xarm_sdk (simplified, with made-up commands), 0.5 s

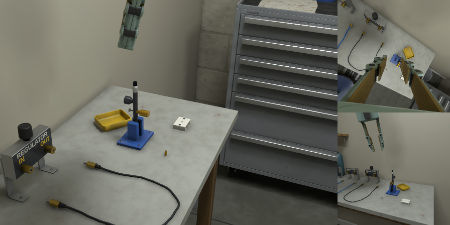R 750 -278 333, 28 -7 -96, 38 -91 17, 45. Camera 373 479 606, 30 -82 -48, -93 -36 3
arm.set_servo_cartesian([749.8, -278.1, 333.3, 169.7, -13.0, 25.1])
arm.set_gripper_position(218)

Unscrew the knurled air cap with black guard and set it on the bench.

arm.set_servo_cartesian([699.1, -364.2, 286.1, 168.0, -14.2, 15.7])
arm.set_gripper_position(114)
